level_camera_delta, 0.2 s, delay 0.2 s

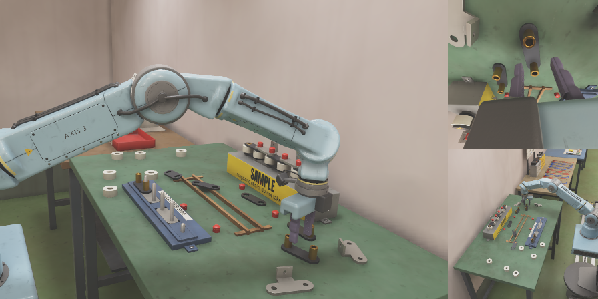R 197 400 796, 0 100 1, -71 1 -71, 41. Base. Camera 454, 1 28 96, 100 -5 0

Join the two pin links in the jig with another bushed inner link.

R500504500500500500500 B500500500
